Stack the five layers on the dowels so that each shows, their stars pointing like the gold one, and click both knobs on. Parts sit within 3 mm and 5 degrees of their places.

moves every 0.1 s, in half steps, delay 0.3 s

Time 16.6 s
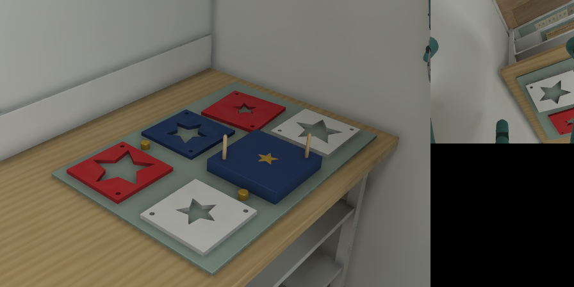C531 R625607500504600506401503511148t500416653i573542653m427542653e595575438

hold
R484502504502500499500
R462504513508500499500
R434508522517502500500
R409510532528504500500
R396512535536510503500
R392514537540514508500
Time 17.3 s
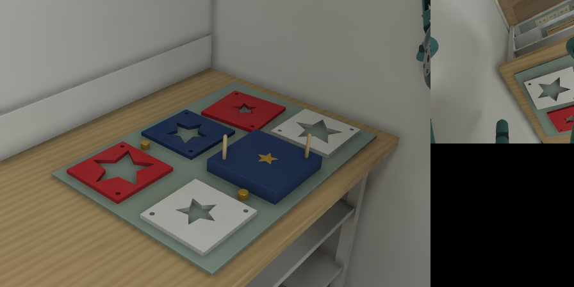C531 R620607502504599510401503511148t500416653i573542653m427542653e593575438

R392516537541520516500
R394518536541526522500
R398520536536536531500
R401522538529544540500
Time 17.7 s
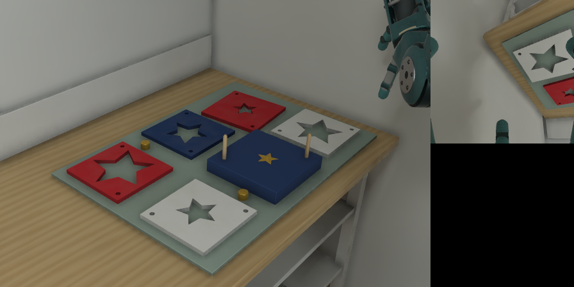C531 R599610509503594534402496519148t500416653i573542653m427542653e585579433

R405522536520552550500
R412520533510560558500
R426518530504566563500
R437518525500568565500
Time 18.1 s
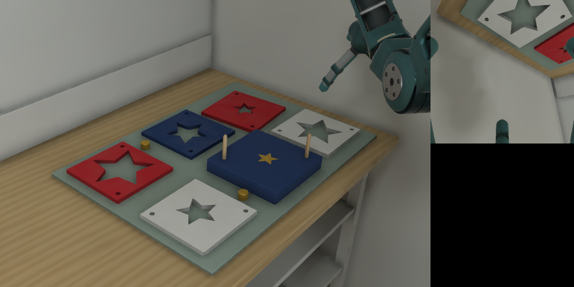C531 R578614517495583555414468540148t500416653i573542653m427542653e578580431

R448518521496570566500
R455514518493570568500
R462512517482572563500
R468510517469572558500
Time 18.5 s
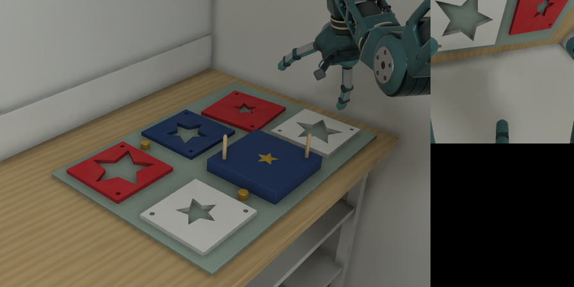C531 R562618523487578562462439569148t500416653i573542653m427542653e576576436

R472508516458574551500
R475508514451574543500
R477508513453576538500
R478506511463580536500
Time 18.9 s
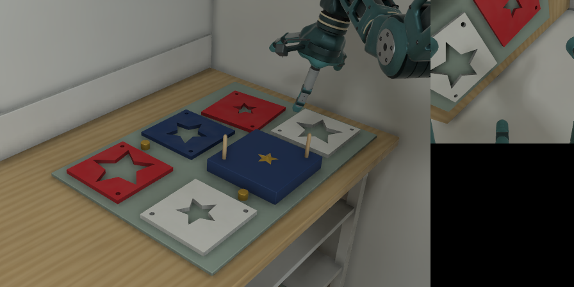C531 R555620526485580559519444581148t500416653i573542653m427542653e577572442

R483508507474578532500
R486506503481570529500
R490506502488556524500
R493504503494542517500
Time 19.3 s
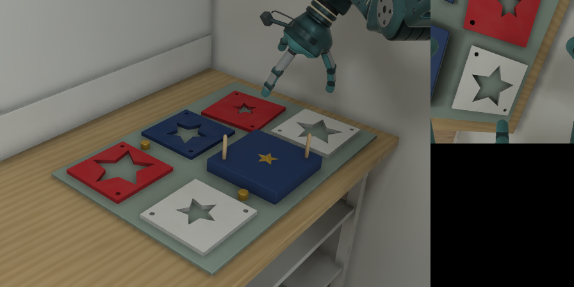C531 R550622528487591539572482567148t500416653i573542653m427542653e578561452

R494502502497526510500
R496500501500512504500
hold
hold
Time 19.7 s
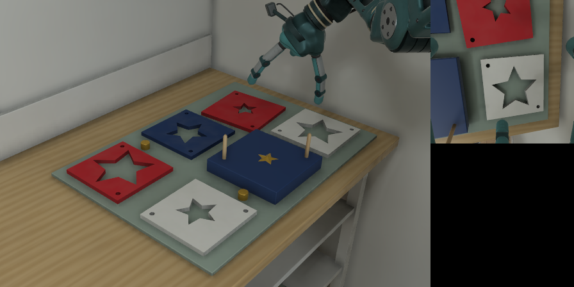C531 R547624529487593534595502531148t500416653i573542653m427542653e579565449

hold
Rt500498499i502501499m498501499
Rt500491495i508505495m492505495
Rt500483489i515509490m485509490
Rt500479486i519511487m481511487
Rt500483487i515509488m485509488
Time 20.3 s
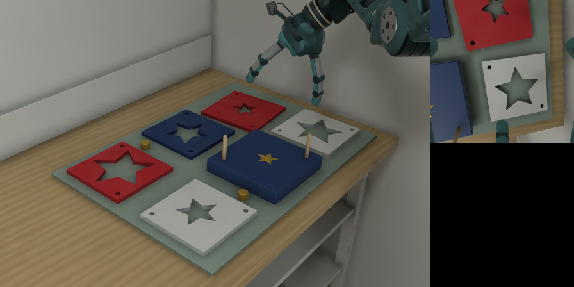C531 R547624529487593535596504526148t500415652i573542652m427542652e579566448

Rt500491492
Rt500498497
hold
hold
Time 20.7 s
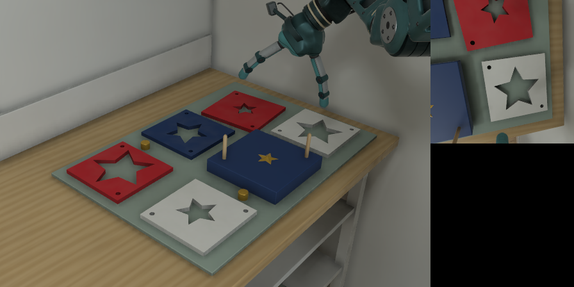C531 R547624529487593535596504526148t500397640i589551642m411551642e579566448

R499500498i502501499m498501499
R497500499 B500500499
B500500498
R497500499500498500500 B500500496
R497500497 B500500494
R495500498 B500500493
